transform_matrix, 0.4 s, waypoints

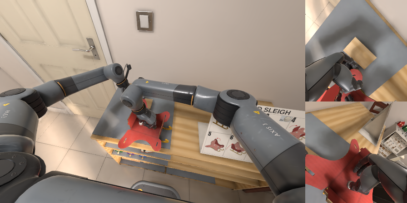R 437 109 88, 2 31 -95, -2 -95 -31, 28, tips 17 24 123, 26 69 124, 6 68 124, -13 40 66. L 568 160 121, -13 -87 -47, -7 -46 88, 32, tips 17 -24 123, 26 -70 125, 6 -75 125, -13 -40 67. Base. Head 10 50. Camera 124 13 650, 63 11 -77, 17 -99 0
right matrix: 1.000 -0.015 0.015 0.437 -0.019 -0.951 0.308 0.109 0.010 -0.309 -0.951 0.088; gripper: 0.028; thumb: 0.017 0.024 0.123; index: 0.026 0.069 0.124; middle: 0.006 0.068 0.124; ring: -0.013 0.040 0.066
left matrix: 0.989 -0.074 -0.131 0.568 -0.150 -0.464 -0.873 0.160 0.004 0.883 -0.470 0.121; gripper: 0.032; thumb: 0.017 -0.024 0.123; index: 0.026 -0.070 0.125; middle: 0.006 -0.075 0.125; ring: -0.013 -0.040 0.067
base: 0.000 0.000 0.000
head: 0.173 0.874

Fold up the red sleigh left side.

right matrix: 1.000 -0.015 0.011 0.437 -0.017 -0.951 0.310 0.109 0.006 -0.310 -0.951 0.078; gripper: 0.032; thumb: 0.016 0.025 0.124; index: 0.026 0.070 0.125; middle: 0.006 0.077 0.126
left matrix: 0.989 -0.067 -0.134 0.532 -0.149 -0.462 -0.874 0.166 -0.003 0.884 -0.467 0.165; gripper: 0.028; thumb: 0.017 -0.023 0.124; middle: 0.006 -0.066 0.124
head: 0.172 0.871
